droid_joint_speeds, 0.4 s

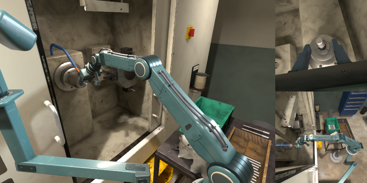R joints -39 50 50 -5 36 -1, 583 498 1093, 50 50 -71, -71 71 0, 47. Camera -261 253 1418, 90 -6 -42, -6 -100 0

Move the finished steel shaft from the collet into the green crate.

[-0.01, 0.15, -0.21, 0.02, 0.05, -0.01, 0.67]
